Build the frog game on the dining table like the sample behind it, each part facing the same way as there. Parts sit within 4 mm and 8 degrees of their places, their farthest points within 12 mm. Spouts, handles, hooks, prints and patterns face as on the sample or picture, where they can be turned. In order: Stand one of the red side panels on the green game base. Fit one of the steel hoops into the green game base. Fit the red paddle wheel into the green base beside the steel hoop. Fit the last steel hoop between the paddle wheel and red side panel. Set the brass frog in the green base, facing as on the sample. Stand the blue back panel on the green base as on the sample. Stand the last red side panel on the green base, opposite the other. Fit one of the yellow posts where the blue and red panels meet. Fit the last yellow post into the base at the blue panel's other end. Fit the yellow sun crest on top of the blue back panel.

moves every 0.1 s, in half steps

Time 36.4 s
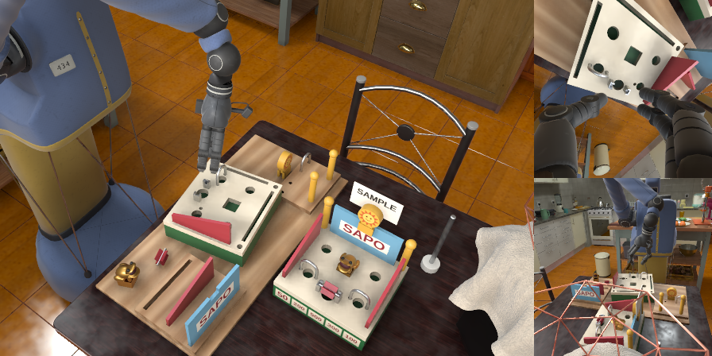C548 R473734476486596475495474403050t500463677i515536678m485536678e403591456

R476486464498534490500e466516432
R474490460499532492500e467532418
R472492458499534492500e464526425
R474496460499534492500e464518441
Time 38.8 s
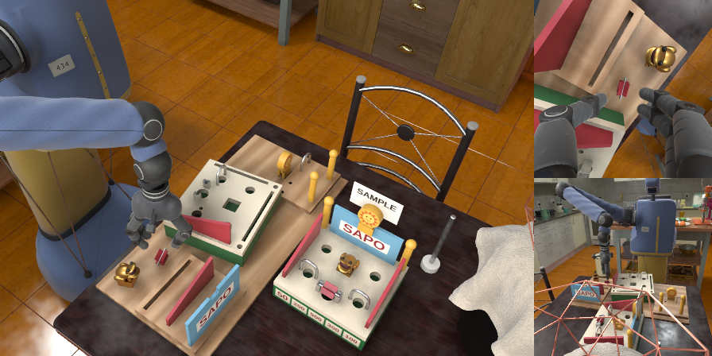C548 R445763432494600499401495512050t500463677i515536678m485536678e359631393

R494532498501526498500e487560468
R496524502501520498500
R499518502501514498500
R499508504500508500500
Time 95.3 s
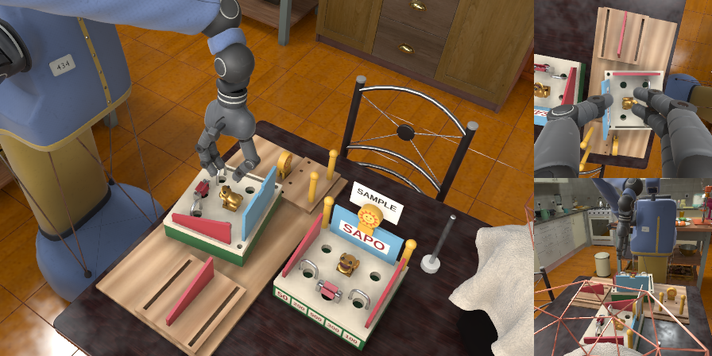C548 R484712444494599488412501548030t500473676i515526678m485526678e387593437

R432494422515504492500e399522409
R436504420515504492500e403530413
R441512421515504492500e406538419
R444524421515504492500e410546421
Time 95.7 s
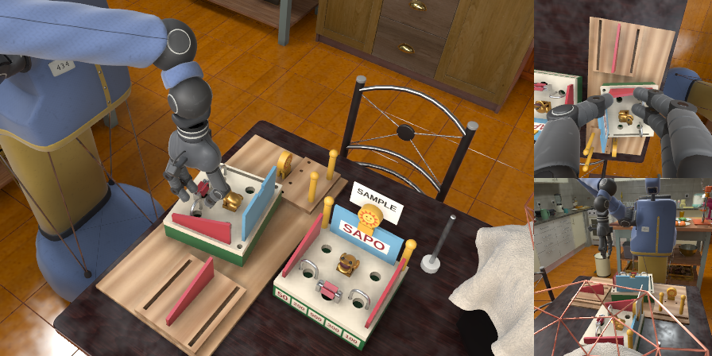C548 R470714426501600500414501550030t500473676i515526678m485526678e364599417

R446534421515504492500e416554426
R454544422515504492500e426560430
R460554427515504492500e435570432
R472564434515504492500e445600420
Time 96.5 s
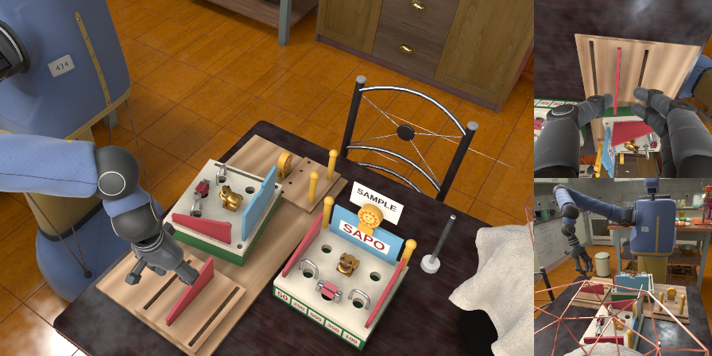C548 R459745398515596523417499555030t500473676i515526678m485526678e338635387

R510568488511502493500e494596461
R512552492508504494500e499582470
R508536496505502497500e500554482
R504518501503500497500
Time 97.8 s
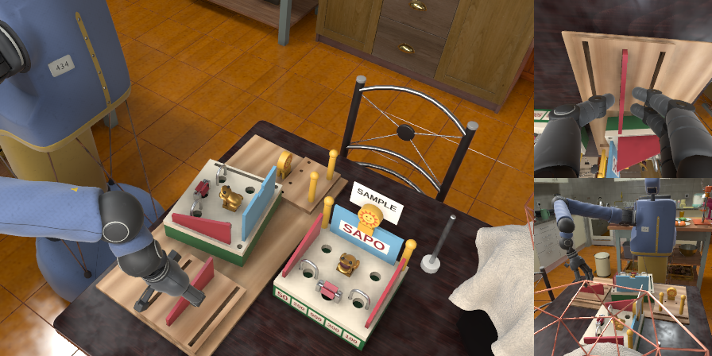C548 R462760397518594529418498557024t500476676i515523678m485523678e339654380

R509540518t500505500i500495500m500495500
R504526514i500495500m500495500
R502510507t500505500i500495500m500495500
Rt500505500i500495500m500495500
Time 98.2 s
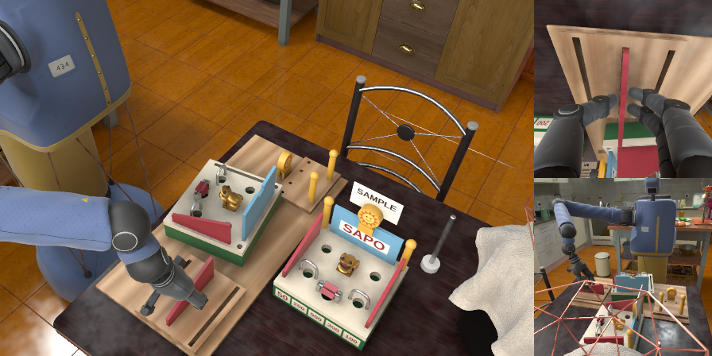C548 R464767399518594530418498557013t500481676i515517678m485517678e341658379

R500498503t500505500i500495500m500495500
Rt500505500i500495500m500495500
Rt500505500i500495500m500495500
Rt500503499i500497499m500497499
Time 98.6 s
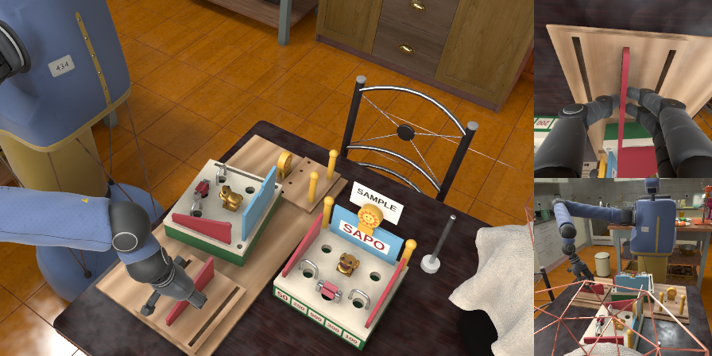C548 R464767399518594530418498557005t500485677i515513679m485513679e341658379

Rt500512495i500491496m500491496
Rt500520490i500485493m500485493
Rt500522488i500483492m500483492
Rt500522488i500482492m500482492
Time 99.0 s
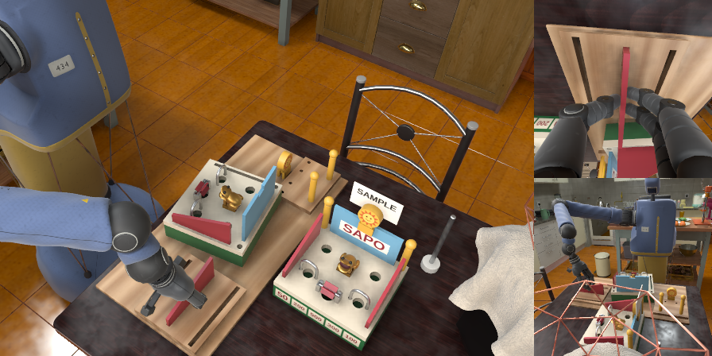C548 R464767399518594530418498557002t500487676i515512678m485512678e341658379

Rt500522489
hold
R500492503
R500486503
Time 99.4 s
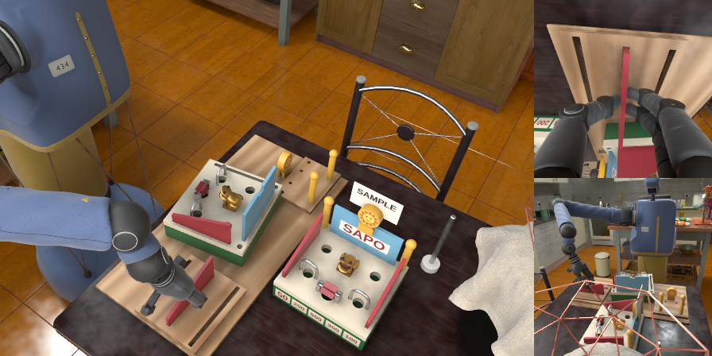C548 R464766399518594530418498557002t500487676i515512678m485512678e341658379

R500470503
R500450503e498478506
R500426503500502500500e495466509
R500408506499504502500e494464510
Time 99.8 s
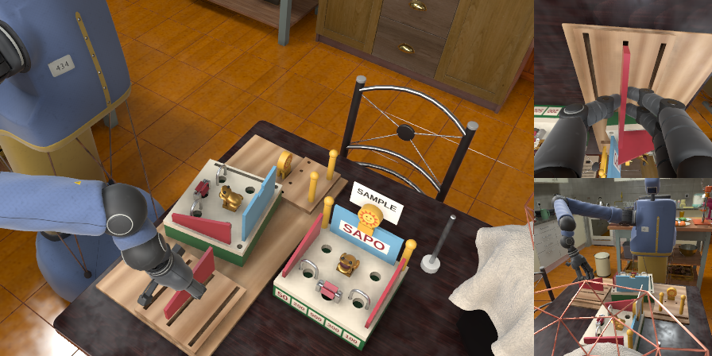C548 R464754399518594529418498557002t500487676i515512678m485512678e340652381

R503400515499514504500e497460513
R507400529498526509500e503458515
R514406548497532510500e514458517
R520416569498534509500e524462518
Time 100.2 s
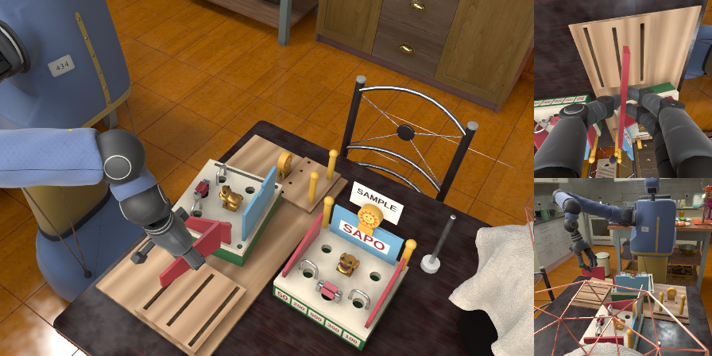C548 R466733407519595524432495573002t500487676i515512678m485512678e340643384

R524432583498534509500e530466517
R526444593498534509500e540470518
R530458598496534507500e547472519
R530466601498534506500e550474521
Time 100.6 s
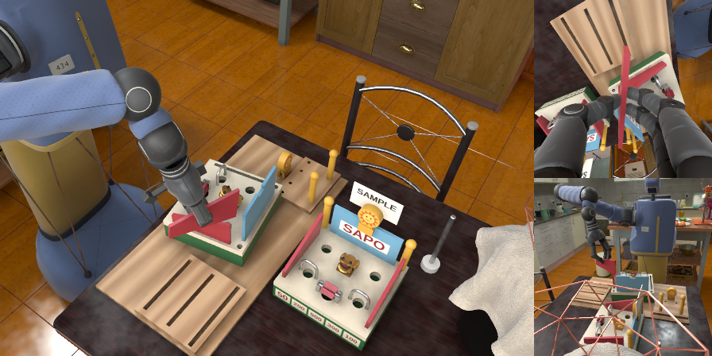C548 R473722427519597516454494589002t500487676i515512678m485512678e348634389

R529474605499534504500e556476524
R529482605499534504500e562478526
R529490605499534504500e569482527
R530498607499536504500e574484531
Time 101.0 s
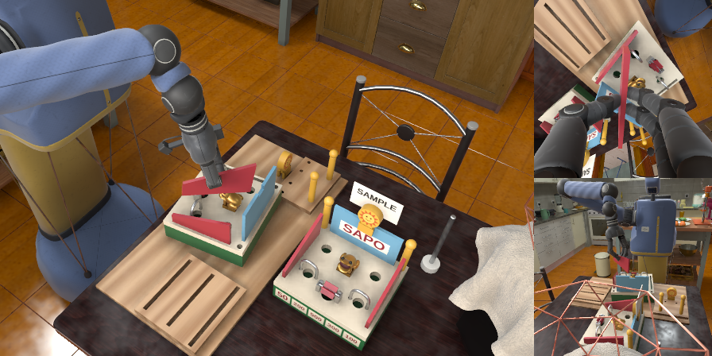C548 R479719450519598509480494598002t500487676i515512678m485512678e363628395

R530506607499536502500e575486535
R530512607499534502500e583492538
R527522601499534502500e584496540
R528532600497536500500e589500544
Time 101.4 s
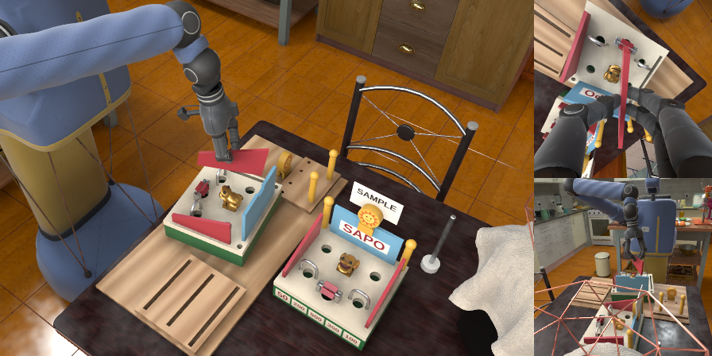C548 R486724473519598502507496600002t500487676i515512678m485512678e382624405

R527544596498536499500e589508546
R523552585498534499500
R515558565498530499500
R511560549498526499500
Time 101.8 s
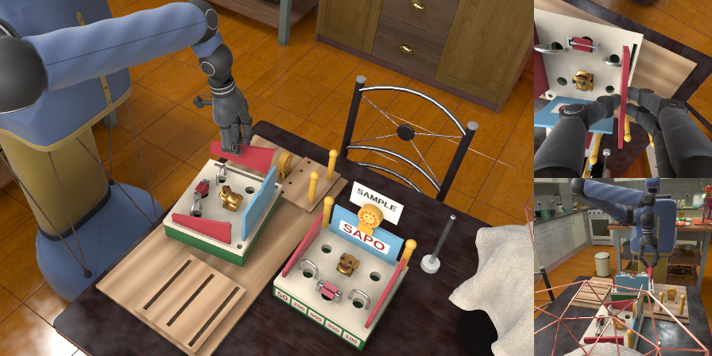C548 R491735488519598496530498595002t500487676i515512678m485512678e401627416

R505550528500520497500
R501540514500514497500
R500522506500508500500e514514502
R499510504500504500500e507508501
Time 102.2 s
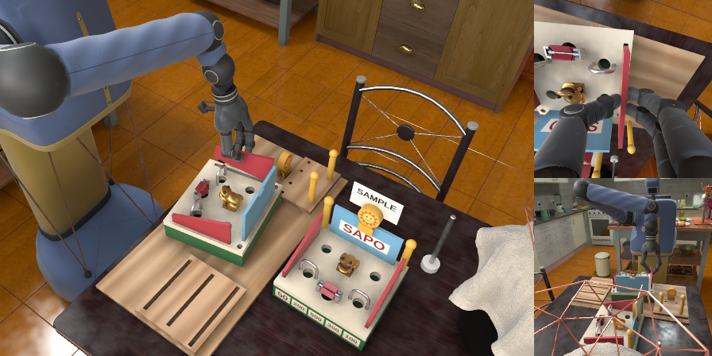C548 R492745491519598493541498591002t500487676i515512678m485512678e409631418

Re500504497
hold
R500498503
hold
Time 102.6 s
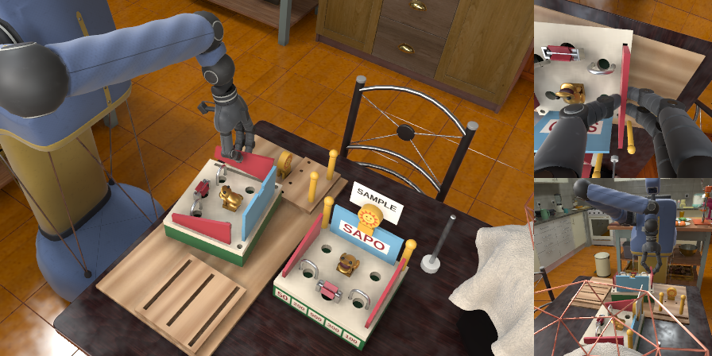C548 R492745492520598493541498591002t500487676i515512678m485512678e409631418

hold
hold
R499498502501500498500
R499504502504500498500
R499508502504500498500
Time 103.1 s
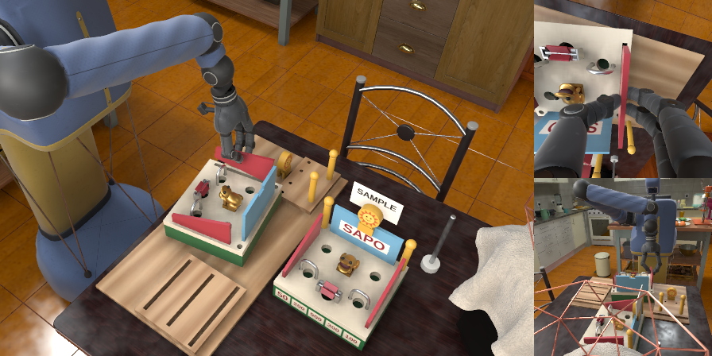C548 R492746491520598495541496591002t500487676i515512678m485512678e408632417

R499508502
R499508504
R499510504
R497512503
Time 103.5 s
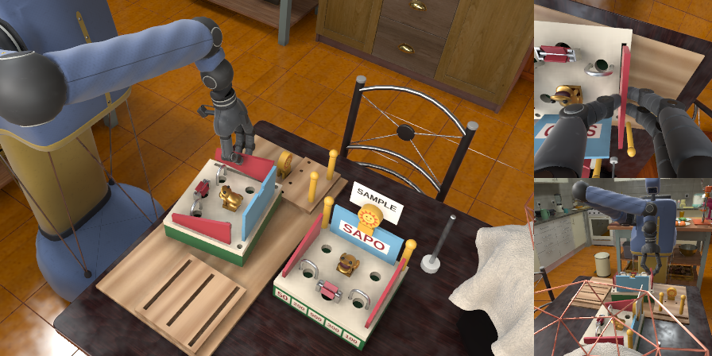C548 R492747492521598496541495591001t500488676i515512678m485512678e408634416

R499516502
R499518502
R496516505498500496500
R502494501500500500500
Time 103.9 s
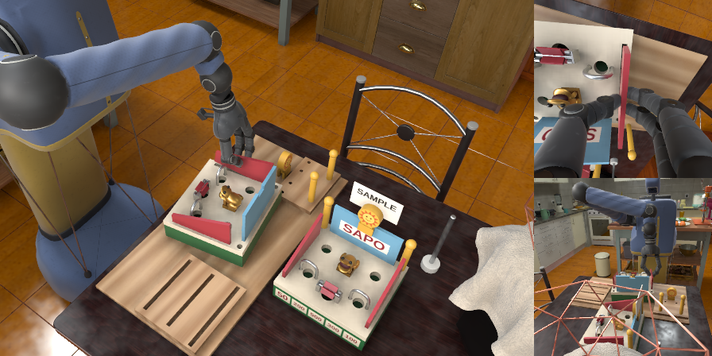C548 R492750492522597495541495591001t500487676i515512678m485512678e408635415

hold
hold
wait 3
R500496503
R500502503
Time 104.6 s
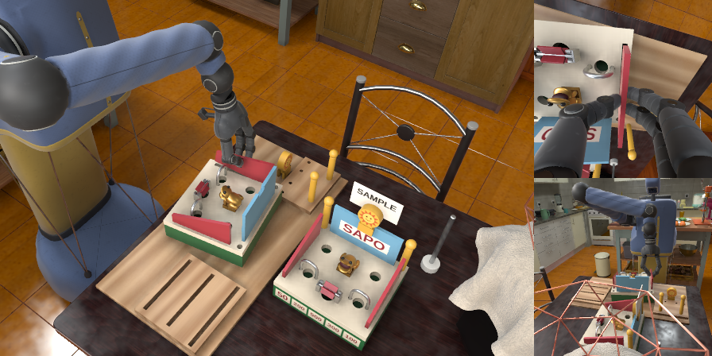C548 R492749491521598496541495591002t500487676i515512678m485512678e408635415

R500506503
R500510503499500502500
R500516503
R497518503497500497500
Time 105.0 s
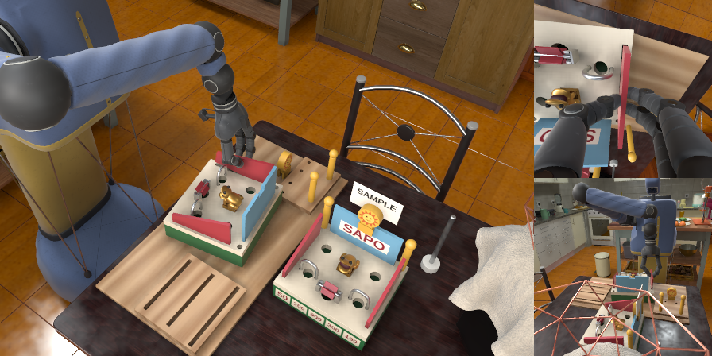C548 R492751491521598495541496591001t500488676i515512678m485512678e409636416

R495518503496500492500
R493516505496498489500
R493516505493498489500
R493516505493500489500
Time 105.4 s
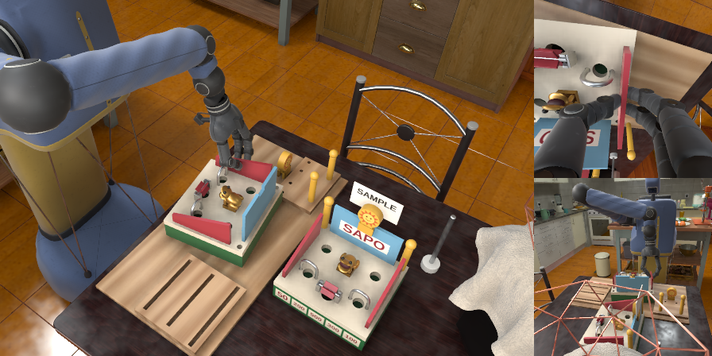C548 R491753492528595492540496591001t500488676i515512678m485512678e409637415

R493514505495500490500
R493514505496500492500
R493514505498500493500
R496516505e503506500
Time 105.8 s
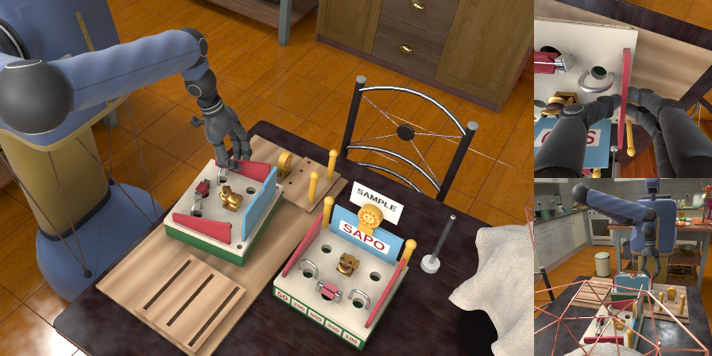C548 R491754492534593490540495591001t500488676i515512678m485512678e409637415

R496520505e507510501
R496524505
R497530503
R500498503500500500500
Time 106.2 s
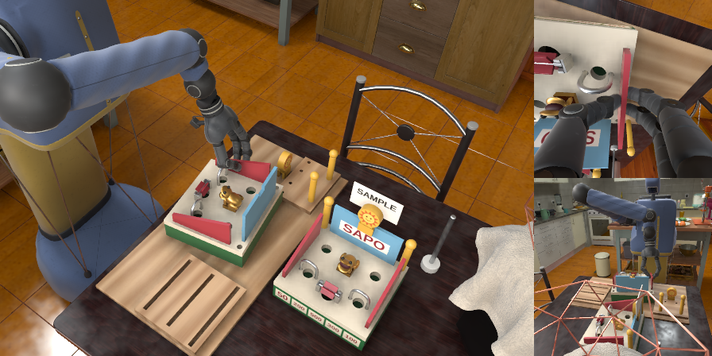C548 R491754492535593489540495591001t500488675i515512677m485512678e410637415

hold
R500502503
hold
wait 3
R500498503
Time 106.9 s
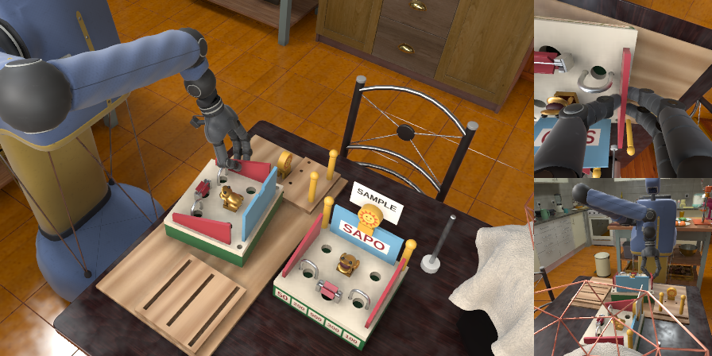C548 R491754492535593489540495591002t500487676i515512678m485512678e409637415

R500494503
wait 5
R499498502t500511495i500491496m500491496
R500500503t500500499i500499500m500499500
Rt500498500i500501500m500501500
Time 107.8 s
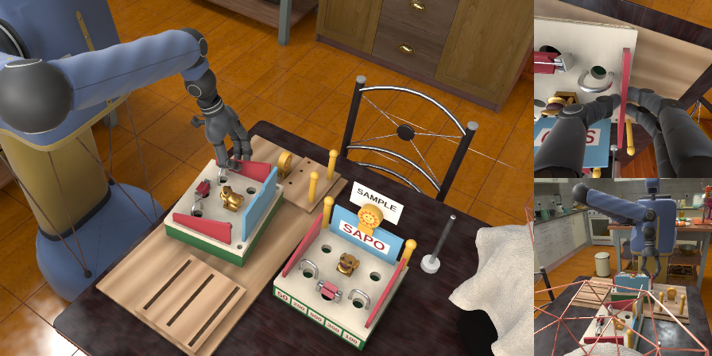C548 R491754492535593490540495591004t500486676i515513678m485512678e409637415

Rt500498500i500503500m500503500
Rt500497500i500504500m500504500
Rt500492500i500509500m500509500
R497496503t500483500i500516500m500516500
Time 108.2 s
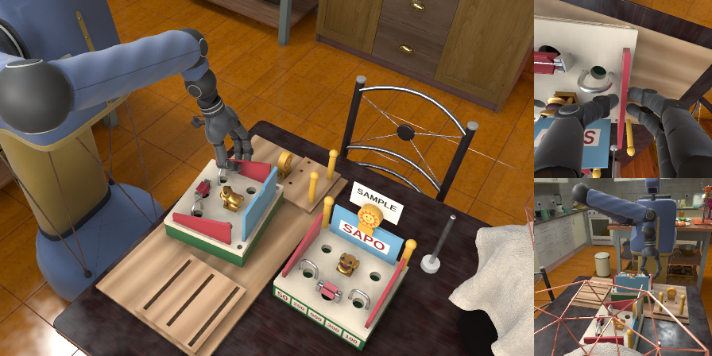C548 R491754492535593489540495591016t500480676i515519678m485519678e410637415

R496488505t500483500i500516500m500517500
R494472510m500512500
R497458516502504501500i500506500
R522448527504510498500e504474519
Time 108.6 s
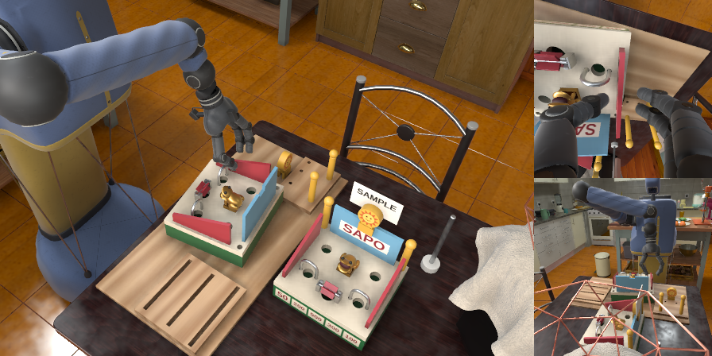C548 R491748494535593490542494590045t500465676i515533678m485533678e408634416

R553448534505514497500e520474532
R580456526508516496500e528492529
R596468510510518495500e530510523
R604478491510518495500e530520517
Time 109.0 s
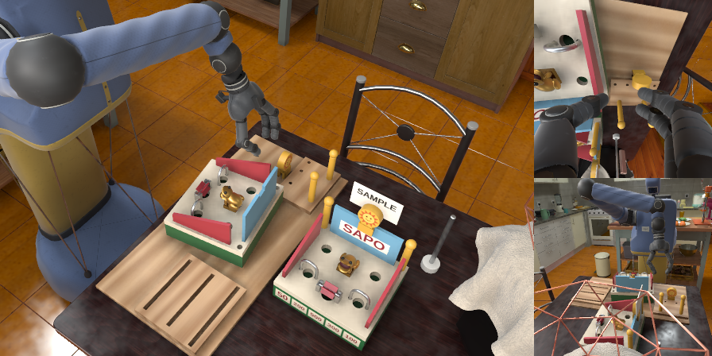C548 R510739498536593491553487584046t500465676i515534678m485534678e414631423

R606486480510518495500e529526512
R601494467508520494500e526530503
R591502457508518494500e521536497
R571508447508516494500e507536485
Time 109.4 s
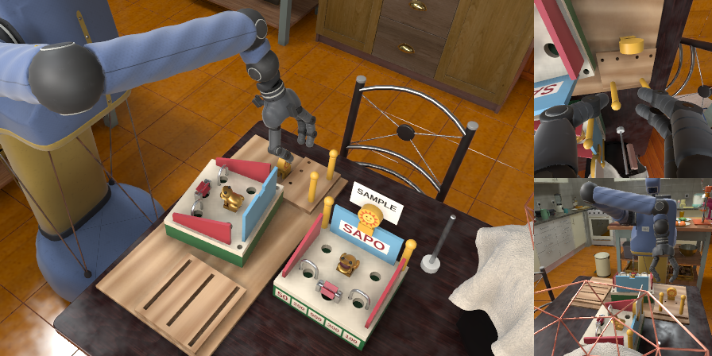C548 R531739490537592493564480574046t500465676i515534678m485534678e420636426

R549514439508514494500e497534476
R526516451505510494500
R510516469501506496500
R503514487
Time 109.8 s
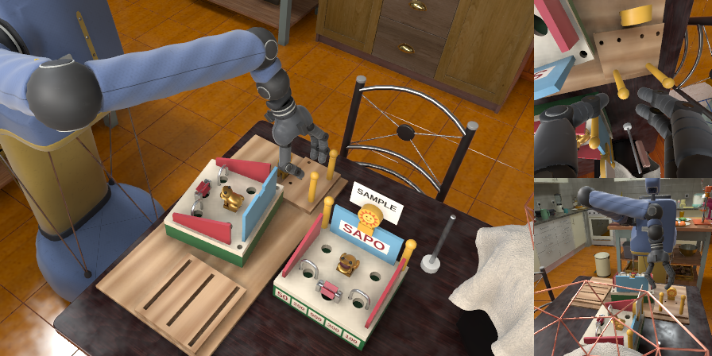C548 R537742481539592493568476569046t500465676i515534678m485534678e419641422

R504508498
R502502501
hold
hold
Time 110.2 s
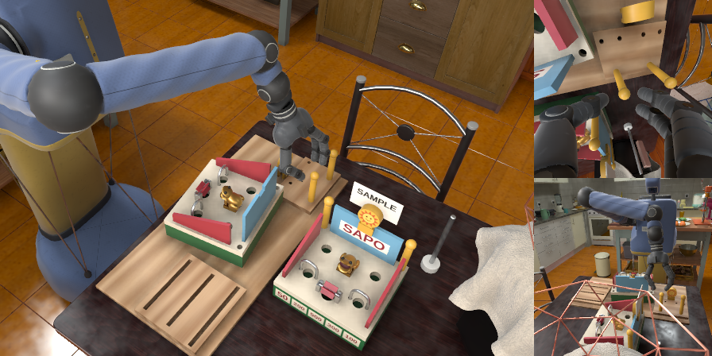C548 R537743480540592493568476569046t500465676i515534678m485534678e420642421

hold
hold
R504510501502502501500t500503501i500496500m500496500
R510522501503502500500t500504501i500495500m500495500
R513528500t500504500i500495500m500495500
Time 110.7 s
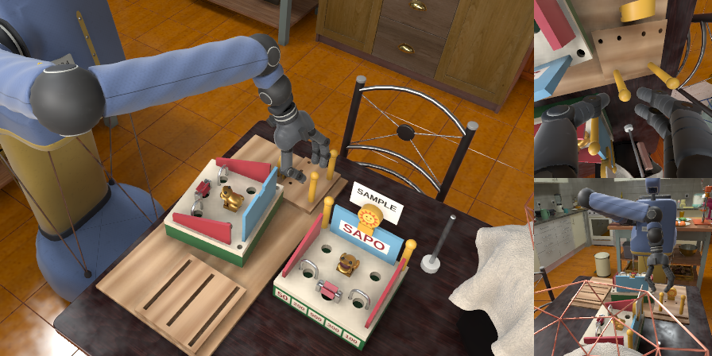C548 R538746480539592494569475568041t500467677i515531678m485531678e421644421

R511528499t500505500i500495500m500495500
R507520501t500506500i500495500m500495500
R503508503i500495500m500495500
Rt500505500i500495500m500495500
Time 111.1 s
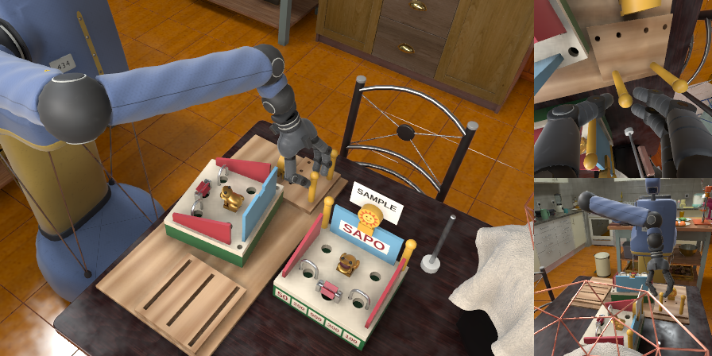C548 R540751479539592494569475568030t500472677i515526678m485526678e422648421

Rt500505500i500495500m500495500
Rt500505500i500495500m500495500
Rt500505500i500495500m500495500
Rt500505500i500495500m500495500
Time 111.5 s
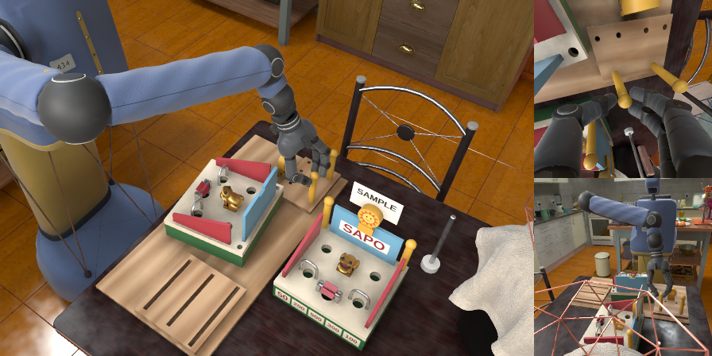C548 R540751479540592494569475568017t500479677i515519678m485519678e422648421

Rt500505500i500495500m500495500
Rt500501500i500499500m500499500
Rt500504498i500497499m500497499
R500498503t500508496i500494497m500494497
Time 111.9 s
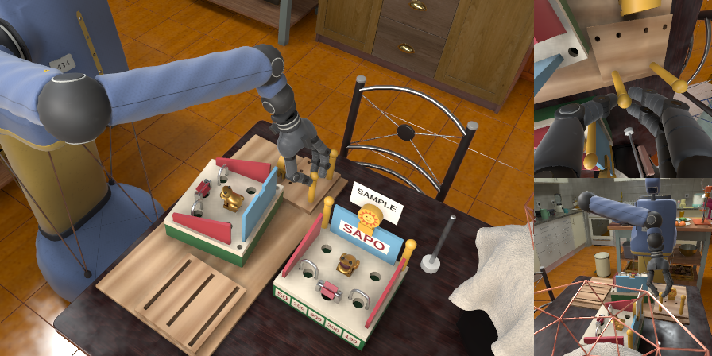C548 R540751479540592494569475568014t500481677i515518678m485518679e422648421

Rt500512495i500492496m500491496
Ri500492497
hold
hold
R499494504
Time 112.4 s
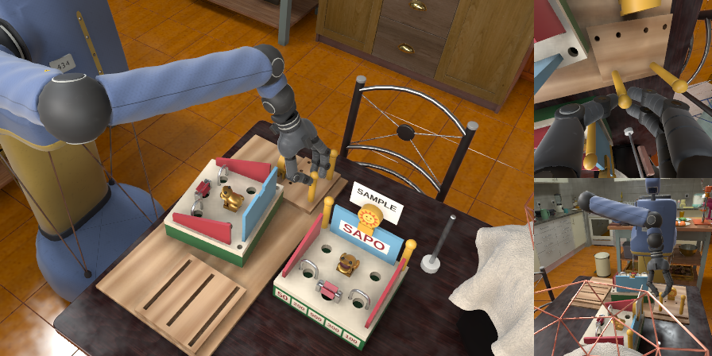C548 R540751479540592494569475568011t500482676i515516677m485517678e422648421

R499490504500502500500
R500476503
R499462502500504500500e498478509
R493446502499512502500
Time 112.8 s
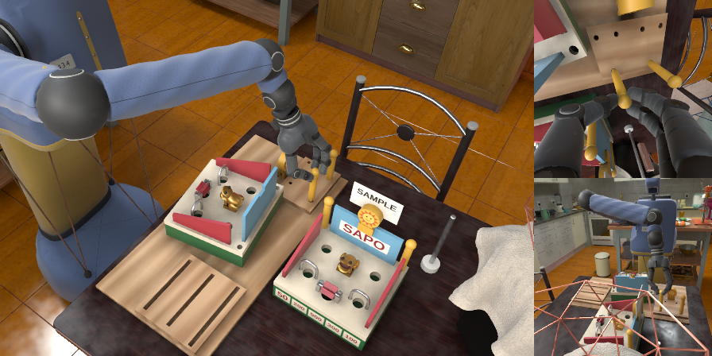C548 R540746479540592493570475567011t500482676i515516677m485517678e422645422

R483438504500520503500
R468438504500526503500
R452442504499530502500e483442520
R439454504499530502500e475428523
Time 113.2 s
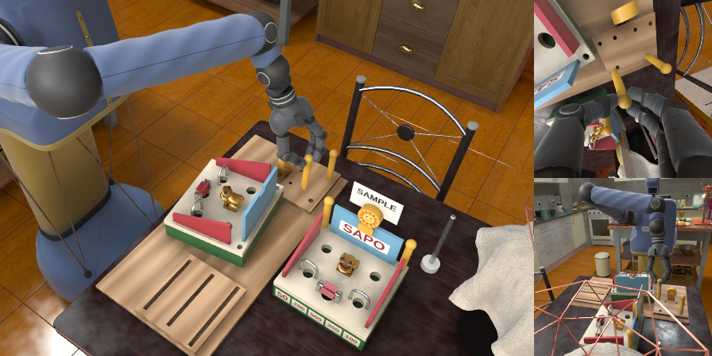C548 R533733479537592486582475552011t500482676i515516677m485517678e419634426

R434470504499528502500e473432522
R438488502499526502500e478444520
R448498503498524499500e486464514
R461508503498518499500e494482510
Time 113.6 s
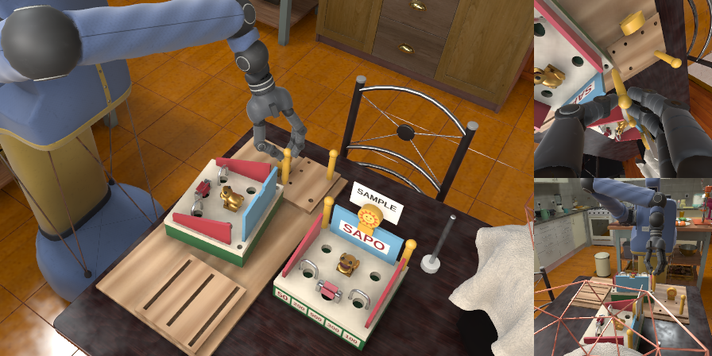C548 R521730479534592479590475537011t500482676i515516677m485517678e413621430

R475512502499512502500e498486512
R486508504e500484513
R495502503500502500500e500486513
R497500503500502500500e500494506
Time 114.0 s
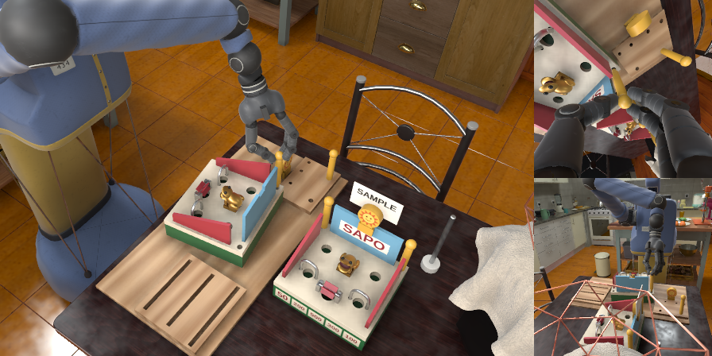C548 R516732479533591476592475529011t500482676i515516677m485517678e412617433

hold
hold
R500498503
hold
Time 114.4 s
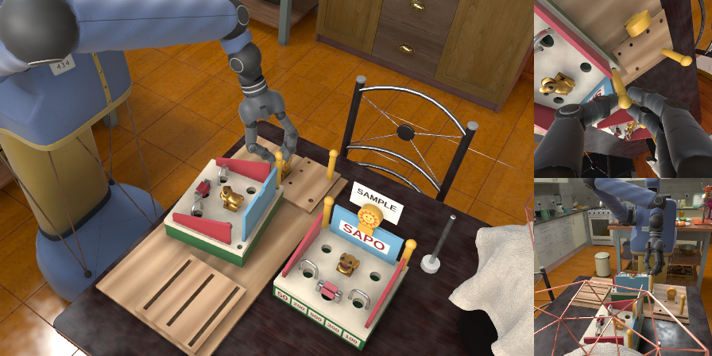C548 R516732479532591476592475529011t500482676i515516677m485517678e412616433

hold
R500500503
R500504503
R499506504
R499508504
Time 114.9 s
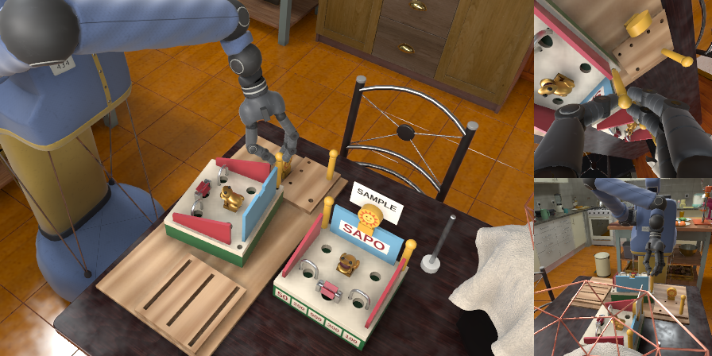C548 R516733479532591476592475529011t500482676i515516677m485517678e413617433

R500508503
R500506503
hold
hold
R499504502499500502500
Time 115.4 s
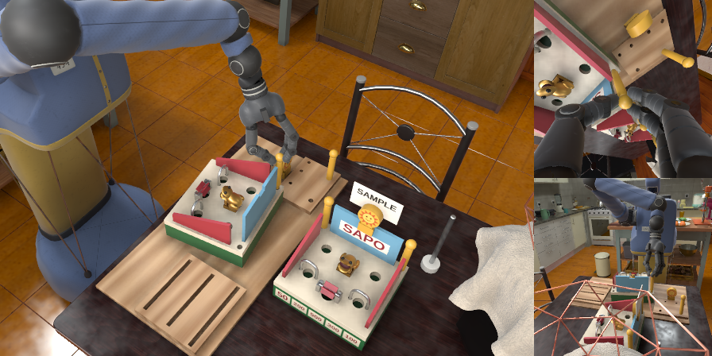C548 R516734479533591476592475529011t500483676i515516677m485517678e413618433

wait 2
R499500502
R499498502
hold
R497498503
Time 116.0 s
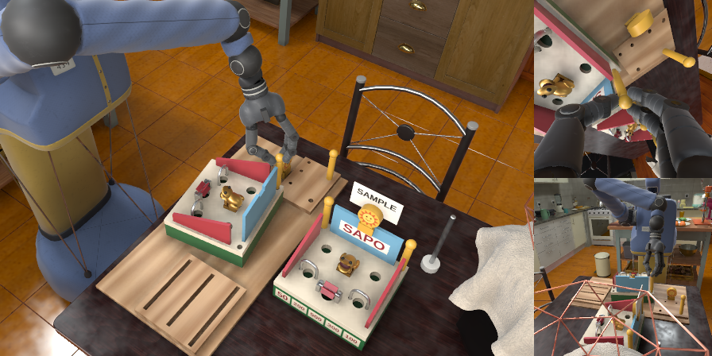C548 R516734479532591475592475529011t500483676i515516677m485517678e413617433

R497500503
R497502503
R499504502
R499504502
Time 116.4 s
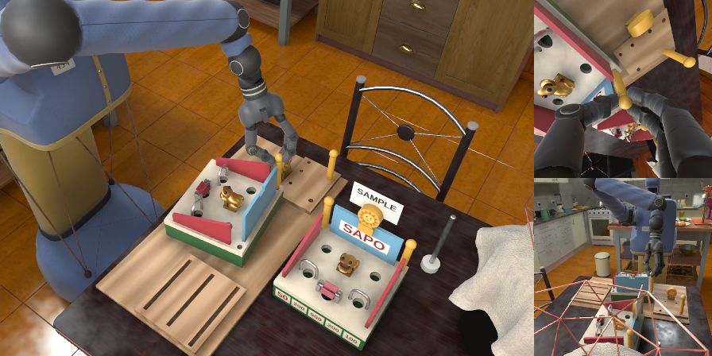C548 R516734479532591475592475529011t500483676i515516677m485517678e413618433

Rt500508497m500490497
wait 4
R499502504t500504499i500496499m500495499
R499498504t500501500i500499500m500499500
Rt500499500i500502500m500501500
Rt500497500i500503500m500503500
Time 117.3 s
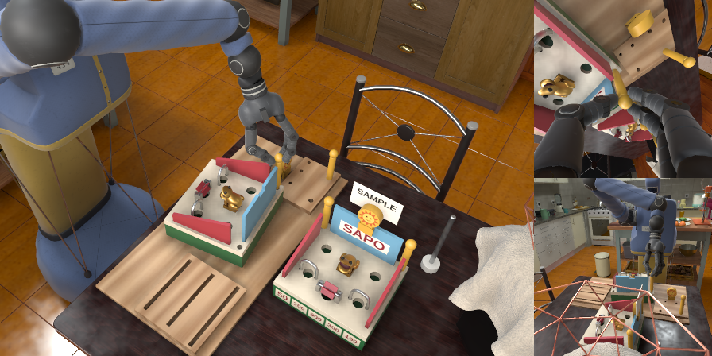C548 R516734479532591475592475529013t500482676i515517678m485519678e413618433

Rt500496500i500504500m500504500
Ri500504500m500504500
Rt500497500i500504500
Rt500498500
Rt500498500
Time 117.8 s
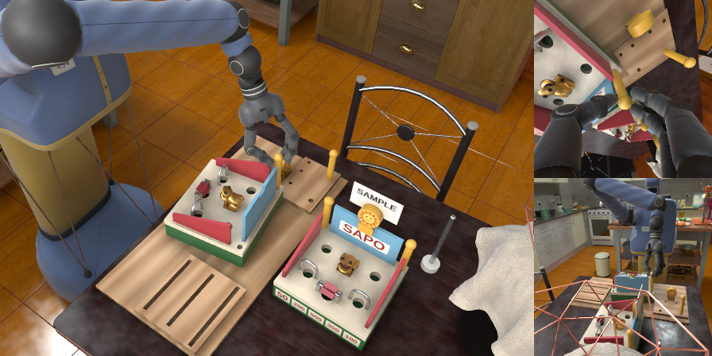C548 R516734479532591475592475529023t500476676i515523678m485523678e413618433

Rt500498500
Ri500501500
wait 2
R500496503
R500492503502500501500
R500482503508500512500
